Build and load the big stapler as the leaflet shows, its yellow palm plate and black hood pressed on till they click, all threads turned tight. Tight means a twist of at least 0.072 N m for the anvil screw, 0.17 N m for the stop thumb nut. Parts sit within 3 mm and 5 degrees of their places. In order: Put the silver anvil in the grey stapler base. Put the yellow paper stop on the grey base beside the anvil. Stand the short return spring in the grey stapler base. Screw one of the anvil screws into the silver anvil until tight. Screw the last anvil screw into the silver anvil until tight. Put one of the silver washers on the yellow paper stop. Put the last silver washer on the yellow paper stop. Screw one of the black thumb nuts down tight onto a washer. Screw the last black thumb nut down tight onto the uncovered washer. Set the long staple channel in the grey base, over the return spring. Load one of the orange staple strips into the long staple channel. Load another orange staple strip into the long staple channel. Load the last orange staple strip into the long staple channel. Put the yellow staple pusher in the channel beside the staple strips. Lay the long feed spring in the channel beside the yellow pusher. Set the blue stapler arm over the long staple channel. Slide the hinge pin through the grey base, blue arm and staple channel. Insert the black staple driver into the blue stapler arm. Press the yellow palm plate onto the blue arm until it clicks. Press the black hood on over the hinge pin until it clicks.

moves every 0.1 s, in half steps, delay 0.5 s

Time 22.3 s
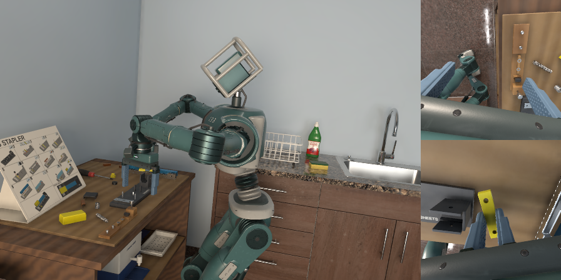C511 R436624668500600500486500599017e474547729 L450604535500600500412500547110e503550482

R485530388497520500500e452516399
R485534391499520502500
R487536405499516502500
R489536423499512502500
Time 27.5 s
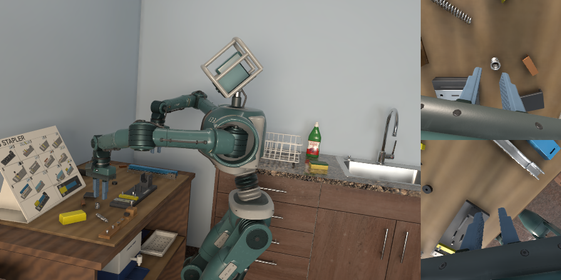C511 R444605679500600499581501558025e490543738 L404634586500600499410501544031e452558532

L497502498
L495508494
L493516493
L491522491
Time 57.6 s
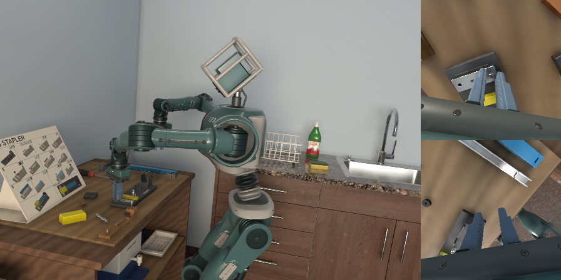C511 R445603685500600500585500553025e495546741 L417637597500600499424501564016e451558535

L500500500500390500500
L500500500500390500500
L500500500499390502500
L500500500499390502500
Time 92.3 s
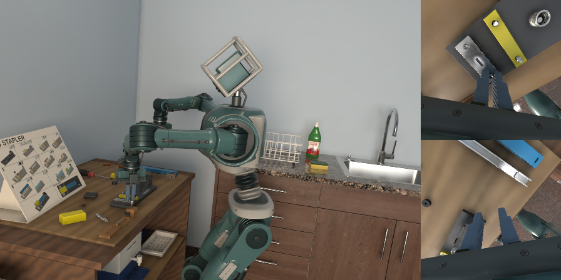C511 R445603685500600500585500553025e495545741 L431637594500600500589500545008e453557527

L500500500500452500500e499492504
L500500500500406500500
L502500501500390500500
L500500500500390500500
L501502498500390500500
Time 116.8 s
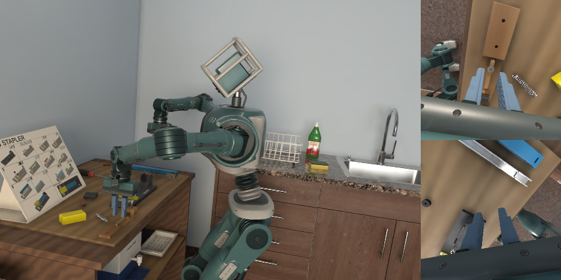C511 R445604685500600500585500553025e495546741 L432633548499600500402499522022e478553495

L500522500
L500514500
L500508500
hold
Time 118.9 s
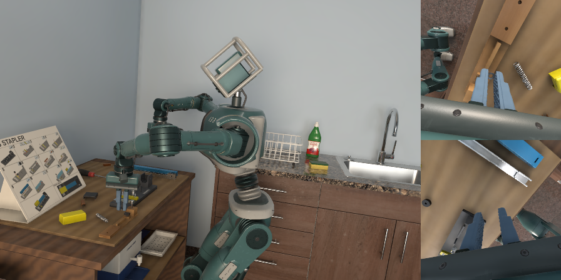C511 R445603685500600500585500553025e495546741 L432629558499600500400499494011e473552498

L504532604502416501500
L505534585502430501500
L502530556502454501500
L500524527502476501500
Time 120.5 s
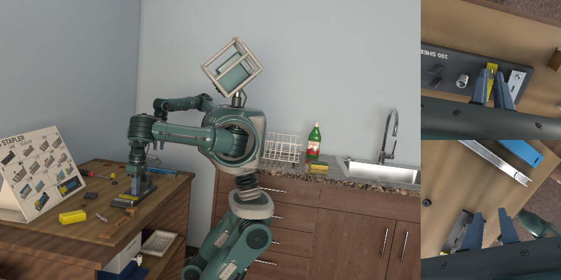C511 R445603685500600500585500553025e495546741 L433634606499600500478499402011e450552538

hold
L500500500
L500500500500500500510
L500500500500500500508
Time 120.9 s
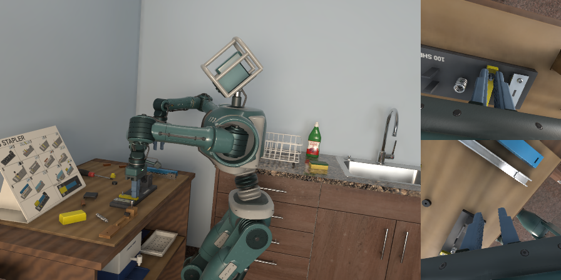C511 R445604685501600500585500553025e495546741 L433637606499600500478499402011e450553539

hold
hold
hold
hold
L500490500
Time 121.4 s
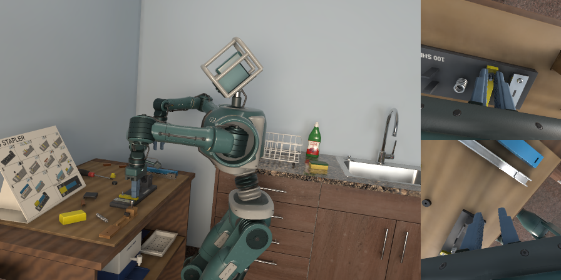C511 R445603685500600500585500553025e495546741 L433636606499600500478499402016e450553539

L503480500
L516474492
L531474481
L551482470
L562496466
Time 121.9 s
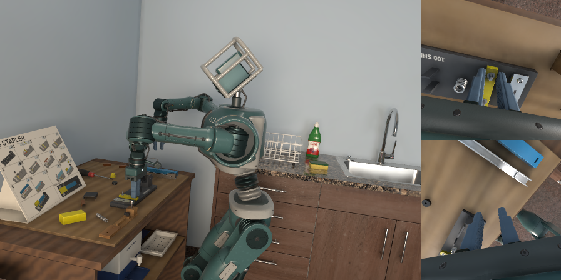C511 R445603685500600500585500553025e495546741 L433636606499600500478499402019e450553539

L554504470
L537506480
L518504488
hold
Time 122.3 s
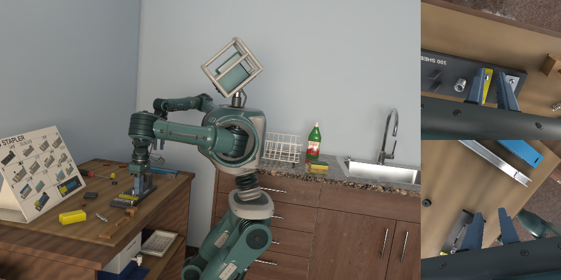C511 R445603685500600500585500553025e495546741 L438631603498600500478499402019e451550535

hold
hold
B500500498
B500500493
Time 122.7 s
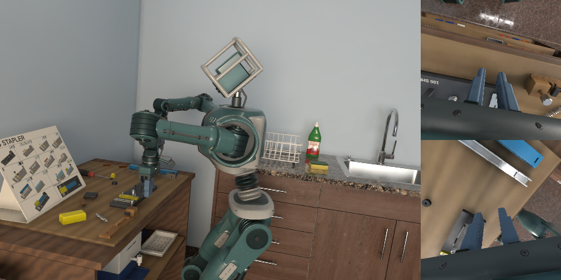C511 R445603685500600500585500553025e495546741 L448631598498600500478500402019e454549529

B500500485
B500500477
B500500469
B500500462
B500500455
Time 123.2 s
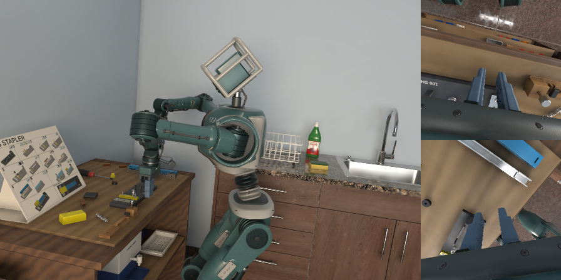C511 R445603685500600500585500553025e495546741 L449631598499600500478500402019e454549528

B500500449
B500500443
B500500437
B500500432
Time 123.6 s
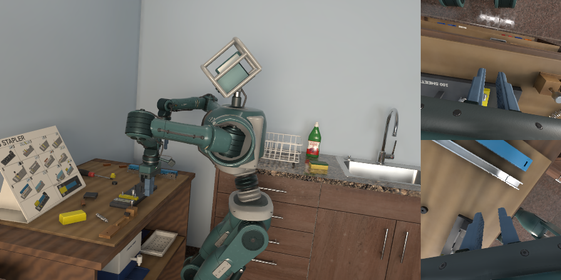C511 R450603691500600500588500547025e504546744 L448631603499600500472500404019e448549534

B500500428
B500500425
B500501422
B500501420
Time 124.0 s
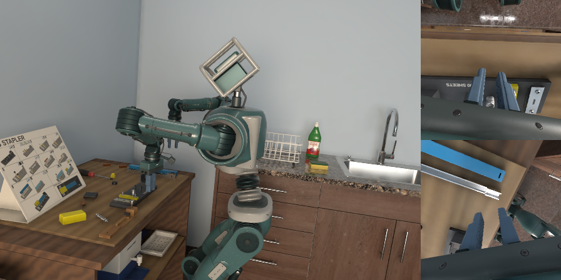C511 R463603703500600500594500533025e524546747 L447631617499600500457500410019e437549548

B500500418
B501500417
B501500418
B500500419
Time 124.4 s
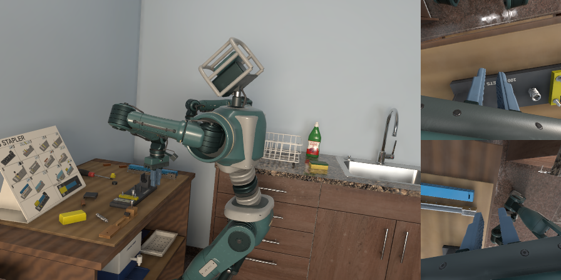C511 R485603717500600500599500512025e554546747 L450631636499600500439499421019e426549571

B500500420
B500500422
B500500426
B500500430
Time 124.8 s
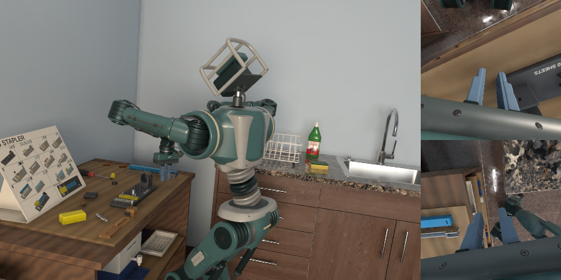C511 R512603726500600500599500487025e586546738 L459631657499600500421499439019e418549600

B500500434
B500500439
B500500445
B500500451
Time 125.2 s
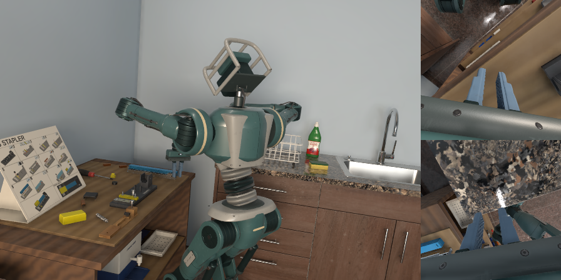C511 R540603729500600500593500463025e615546722 L472631674499600501408499460019e419549629

B500500458
B500500465
B500500473
B500500481
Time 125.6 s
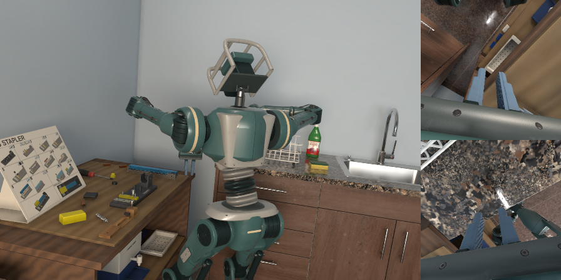C511 R564603726500600500584500445025e635546704 L485631686499600501402499479019e425549652

B500500488
hold
hold
L497500500
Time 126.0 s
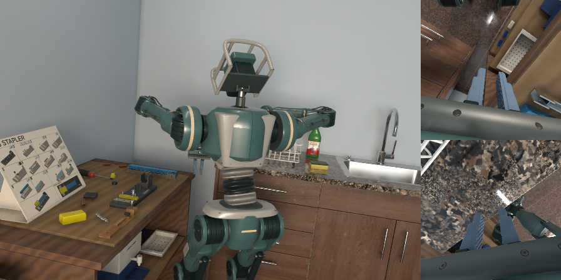C511 R578603721500600500576500435025e647546690 L496631692499600501400499492019e431549667

L484498498500504500500
L465496494497510500503
L434494489496518499500
L408492483493524500505
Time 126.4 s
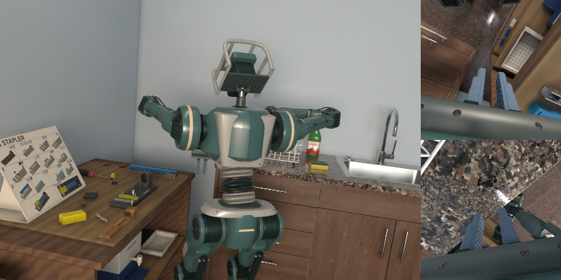C511 R583603719500600500573500432025e650546685 L499631694499600501400499496019e433549671

L394494483493528500500
L388496484494530501500e434492418
L385496481493530503500
L384496480493530503504
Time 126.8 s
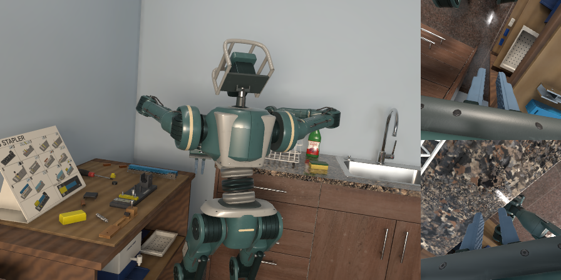C511 R583603719500600500573500432025e649546686 L495631693499600500400499500019e430548669

L382498482493532503500
L381498483492532504500
L383498484494532505500e475504432
L384500483494530505504e480504436
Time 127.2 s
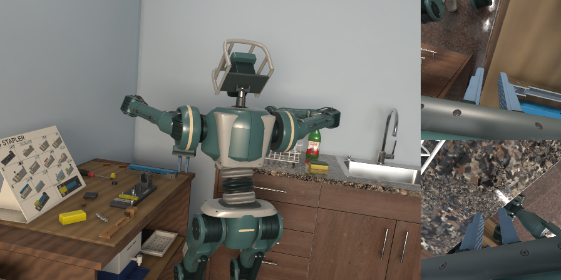C511 R582604719500600499573500432025e650546686 L473630690499600496402500520024e415548653

L384500483494530505500e485506442
L381500483494532505500e487516443
L383500484494532505500e489522447
L381500483494532505504
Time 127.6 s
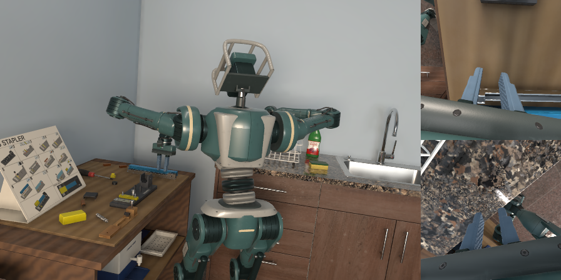C511 R582603719500600500573500432025e650546685 L447629685496600491409500542028e405549635

L381500483495532506500
L382500486497530508500
L382502486497530508500
L383502484495532506500
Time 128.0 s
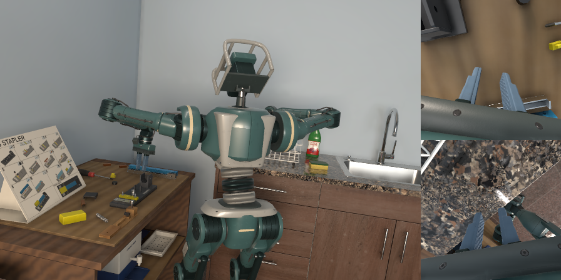C511 R583603719500600500573500432025e650546686 L421629681490599488422500562032e401551621

L383504484497532508500
L382504486499532509500
L382504486497532508500e501498506
L380504485497530508500e501498508
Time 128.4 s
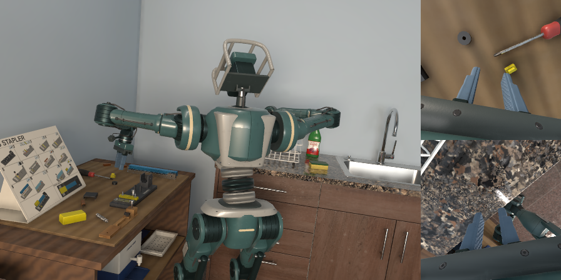C511 R583603719500600500573500432025e650546686 L395629677484598487438500578036e400555612

L382504482499530509500e501504508
L387506475500532510500e500506507
L401512473501528508500
L419516476500524507500
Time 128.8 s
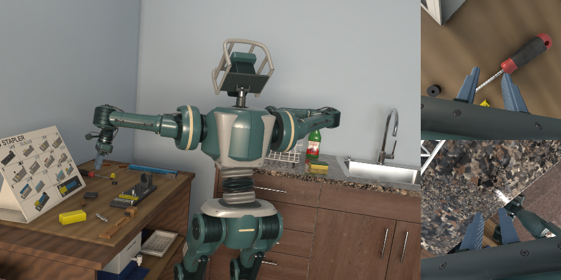C511 R583603719500600500573500432025e650546686 L369630673476596489458500591036e400557609

L445518485499516504500
L470514493500508503500
L488508499500504503500
hold
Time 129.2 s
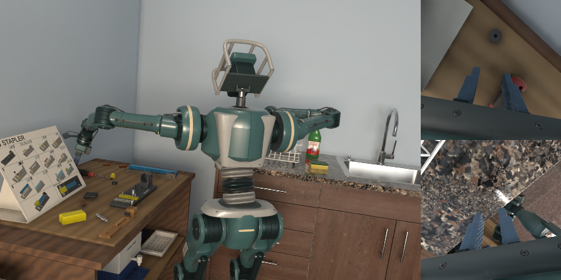C511 R582603719500600500573500432025e650546686 L344631667469595493480501598036e400557611

hold
hold
hold
hold
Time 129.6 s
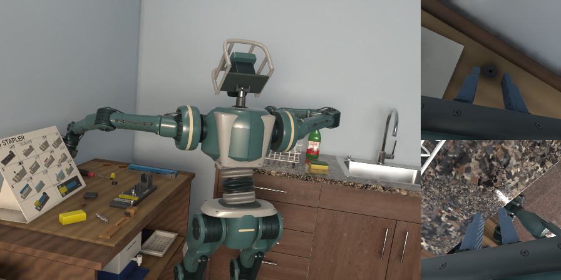C511 R582603719500600500573500432025e650546686 L331634663465594496492501600036e400559614

L500500503
L500502503
hold
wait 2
L500506500
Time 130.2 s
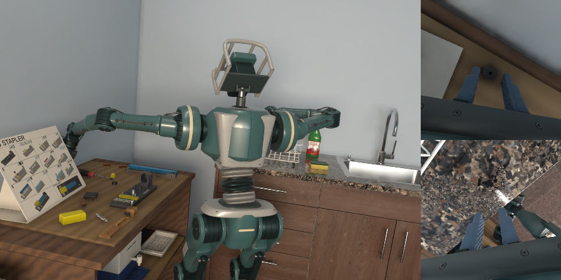C511 R583603719500600500573500432025e649546686 L330634663465593497493501600036e400560614

L500514500
L498522499
L498526499
L501522498
L500514500
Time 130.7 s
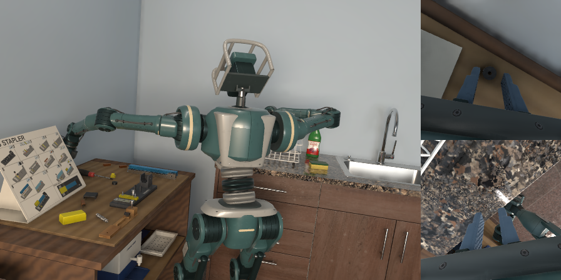C511 R583603719500600500573500432025e649546686 L330635663465593497493501600036e400560615

L500508500
hold
hold
L500498500500500500492
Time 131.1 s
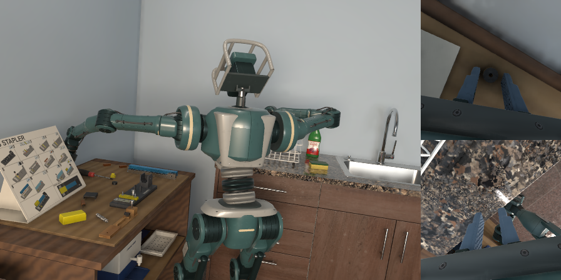C511 R582603719500600500573500432025e649546686 L330640663465593497493501600036e400561616

hold
L500500500
L500500500500500500492
hold
L500500500500500500492
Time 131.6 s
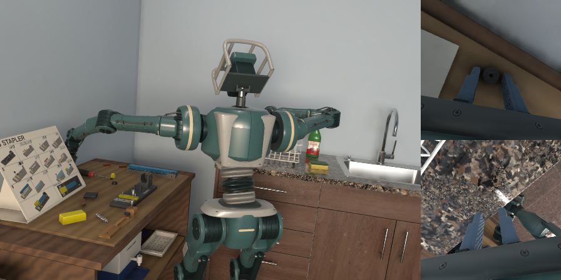C511 R583603719500600500573500432025e649546686 L330641663465593497493501600036e400562617

hold
hold
hold
hold
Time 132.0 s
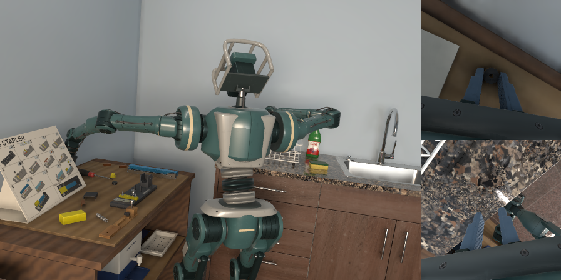C511 R583603719500600500573500432025e649546686 L330641663465593497493501600024e400562617

L500484500
L500464500
L500436500
L500414500
L500400500
L498398499
L498396499
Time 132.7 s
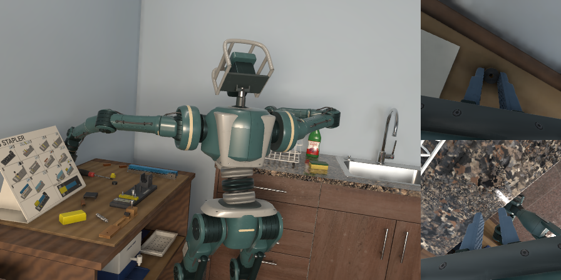C511 R582603719500600500573500432025e649546686 L330639663465593497493501600024e400562616

L500396497499500502500e502470494
L500394500
L499394502
L498396499
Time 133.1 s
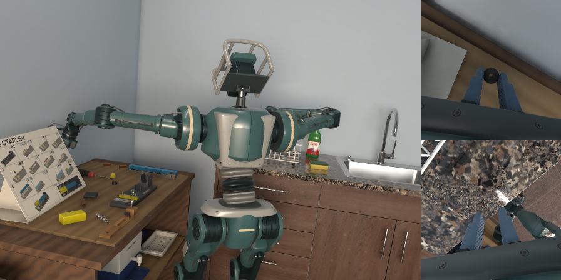C511 R583603719500600500573500432025e649546686 L330620663465594497493500600024e400557611

L500398500
L500400500
L499408502
L499432502
